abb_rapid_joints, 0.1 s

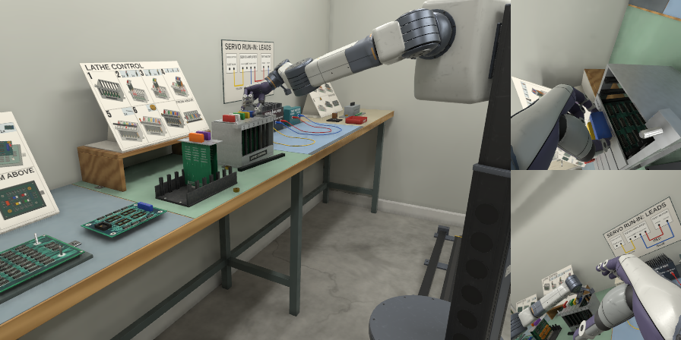R joints 124 89 -131 123 -164 -21 -43, 470 -204 1232, 2 97 -23, 95 5 31, 96, tips 15 -12 123, 21 106 124, 4 106 125, -13 107 122, -28 104 102. L joints 68 18 -66 59 11 -97 36, 709 289 1005, -23 62 -75, -94 -35 0, 27, tips 15 -18 124, 16 -74 125, 7 -45 62, -10 -43 56, -22 -42 51. Torso joints 766. Base. Camera -468 1159 1216, 76 -58 -29, -61 -79 -1
T_ROB_R: MoveAbsJ [123.9,88.5,-131.3,122.8,-164.3,-21.1,-42.9], vmax, fine, tool0;
T_ROB_R: g_MoveTo 96.0;
T_ROB_R: Set_thumb [14.9,-12.1,123.1];
T_ROB_R: Set_index [21.1,105.7,124.2];
T_ROB_R: Set_middle [3.9,106.3,125.3];
T_ROB_R: Set_ring [-12.5,106.7,121.6];
T_ROB_R: Set_little [-28.1,104.4,102.2];
T_ROB_L: MoveAbsJ [68.5,18.2,-65.8,58.6,10.6,-97.2,36.1], vmax, fine, tool0;
T_ROB_L: g_MoveTo 26.9;
T_ROB_L: Set_thumb [15.0,-17.6,124.3];
T_ROB_L: Set_index [16.2,-73.7,125.4];
T_ROB_L: Set_middle [6.7,-45.1,62.4];
T_ROB_L: Set_ring [-10.0,-43.0,56.2];
T_ROB_L: Set_little [-21.8,-41.7,50.6];
Set_torso [766.0];
Set_base [0.0,0.0,0.0];

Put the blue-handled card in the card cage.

T_ROB_R: MoveAbsJ [123.9,88.6,-131.3,122.8,-164.4,-21.1,-42.9], vmax, fine, tool0;
T_ROB_R: Set_thumb [14.9,-12.0,123.1];
T_ROB_L: MoveAbsJ [68.7,18.2,-65.7,58.6,10.7,-97.3,35.8], vmax, fine, tool0;
T_ROB_L: g_MoveTo 11.7;
T_ROB_L: Set_thumb [15.8,-52.7,113.3];
T_ROB_L: Set_index [19.6,-38.2,112.4];
T_ROB_L: Set_middle [6.7,-45.2,62.3];
T_ROB_L: Set_ring [-10.1,-42.8,56.1];
T_ROB_L: Set_little [-21.4,-41.3,51.3];
Set_base [0.0,0.1,0.0];
